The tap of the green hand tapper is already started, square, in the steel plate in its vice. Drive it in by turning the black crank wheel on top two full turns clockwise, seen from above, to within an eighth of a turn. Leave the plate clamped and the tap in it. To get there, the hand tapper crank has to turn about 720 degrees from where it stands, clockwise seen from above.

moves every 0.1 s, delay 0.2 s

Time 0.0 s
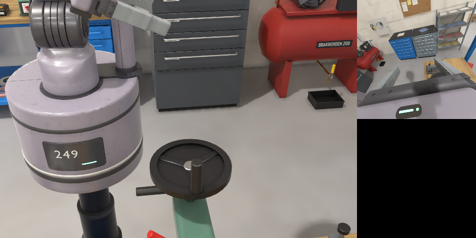C535 R487567418584547526528501404110e427505474

hold
R501501498497498499500
R502503495491495498500
R503507491482489496500
R505510486473482495500
R507512482467478495500
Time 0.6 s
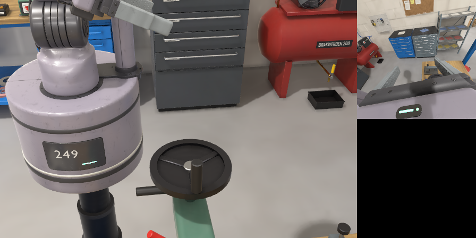C535 R488569416584548526537486408110e427505470

R507514481465475495500
R506515482465472496500
R506515482465471497500
R506516481467470497500
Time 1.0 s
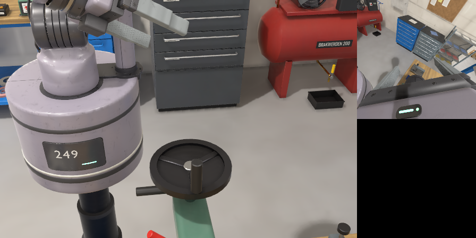C535 R491576407575558532566439456110e428505459

R505516481469469497500
R505516482470468497500
R505517483471467498500
R504518483472465498500
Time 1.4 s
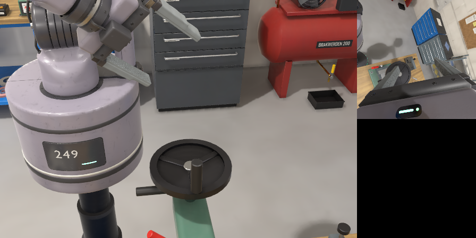C535 R494582399563569536568429515110e432507448

R504519483473464498500
R504519483475464498500
R503520484476463499500
R502521485477462499500
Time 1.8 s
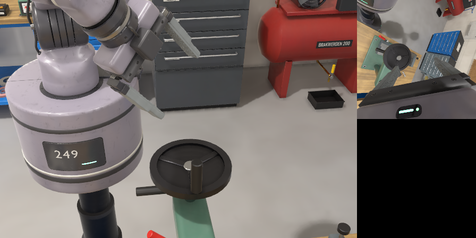C535 R496592391544583535533449579110e438511439

R502521486479461500500
R502522486480460500500
R502523487481459500500
R501523489482459501500
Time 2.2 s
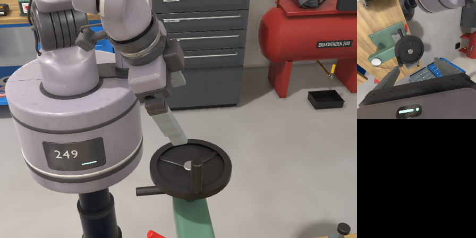C535 R497600385527591530483474595110e445515433

R500523490483459501500
R500524491484459501500
R499525492485458502500
R499523494486460503500
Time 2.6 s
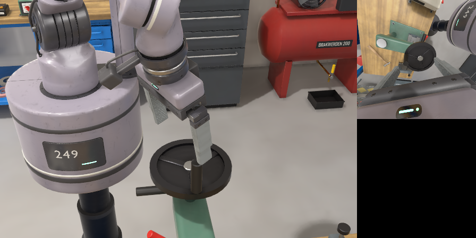C535 R497611380511598518428495569110e450517432

R499520496487463503500
R498514498490471502500
R499509499494481502500
R499505499496490501500
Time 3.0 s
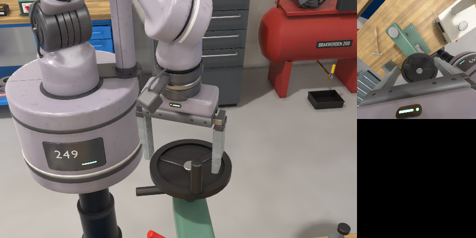C535 R497620378501600503402500520110e453517433

hold
hold
R499501500
R498505499
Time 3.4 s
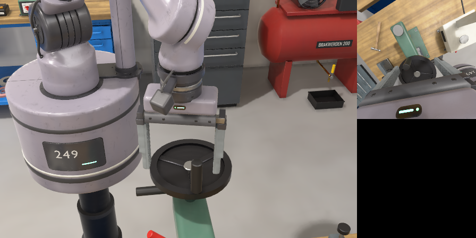C535 R497621378500600500401500511110e454517434

R497510497
R493514496
R487515496
R481509497
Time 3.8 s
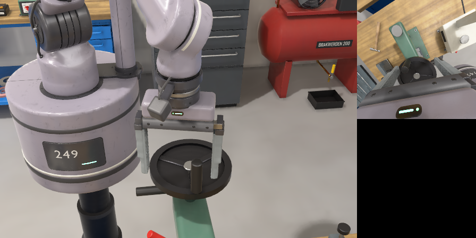C535 R495626377500600500401500511110e454518433

R478502499500503500500
R475500506500515501500
R466501515500529500500
R459501525501540500500
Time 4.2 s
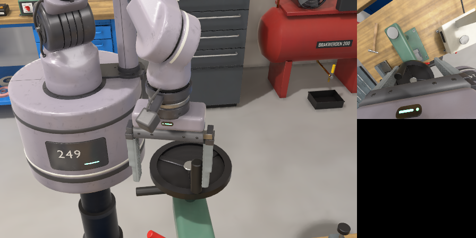C535 R492627377500600499402500520110e451516433

R461501537501548500500
R473501546501552500500
R484501553502553499500
R495501558502553499500
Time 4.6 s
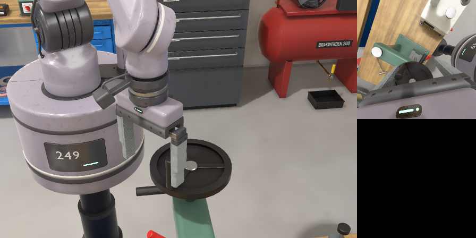C535 R483628387499600498438501578110e445511442

R505501561502553499500
R519502558502552499500
R532502552502552499500
R544503542501551499500
